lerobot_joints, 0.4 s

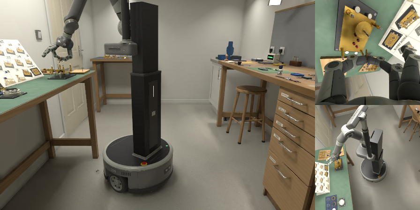R joints -81 23 -35 133 -34 5 30, 439 335 1010, 46 16 -88, 52 75 40, 0, tips 0 -14 157, 30 100 174, 0 7 160, -30 101 173. Torso joints 843. Base. Camera -1003 1206 1130, 53 -79 -30, -83 -55 0
{"j1.pos": -80.8, "j2.pos": 22.9, "j3.pos": -34.6, "j4.pos": 132.5, "j5.pos": -33.7, "j6.pos": 4.7, "j7.pos": 30.0, "grip.pos": 0, "thumb_x.pos": 0.0, "thumb_y.pos": -13.7, "thumb_z.pos": 157.4, "index_x.pos": 30.3, "index_y.pos": 100.1, "index_z.pos": 173.5, "middle_x.pos": 0.0, "middle_y.pos": 7.4, "middle_z.pos": 159.7, "ring_x.pos": -30.3, "ring_y.pos": 101.0, "ring_z.pos": 173.0, "t1.pos": 842.7, "forward.pos": 0.0, "left.pos": 0.0, "turn_left.pos": 0.0}

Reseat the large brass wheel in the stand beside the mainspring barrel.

{"j1.pos": -88.5, "j2.pos": 22.2, "j3.pos": -37.0, "j4.pos": 129.8, "j5.pos": -31.4, "j6.pos": 13.3, "j7.pos": 35.3, "grip.pos": 0, "thumb_x.pos": 0.0, "thumb_y.pos": -11.2, "thumb_z.pos": 155.9, "index_x.pos": 30.3, "index_y.pos": 100.7, "index_z.pos": 173.5, "middle_x.pos": 0.0, "middle_y.pos": 3.1, "middle_z.pos": 157.7, "ring_x.pos": -30.3, "ring_y.pos": 99.7, "ring_z.pos": 173.3, "t1.pos": 842.7, "forward.pos": 0.0, "left.pos": 0.0, "turn_left.pos": 0.0}
